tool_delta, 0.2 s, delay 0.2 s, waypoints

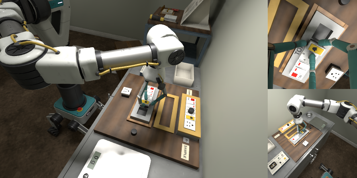R 92 472 419, -2 100 1, -95 -2 32, 33, tips 0 -22 199, 20 11 200, -20 11 200. Camera 560, 4 69 73, 100 -6 0

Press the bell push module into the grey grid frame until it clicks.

R500510489501500501477t500511500i487492498m512493498
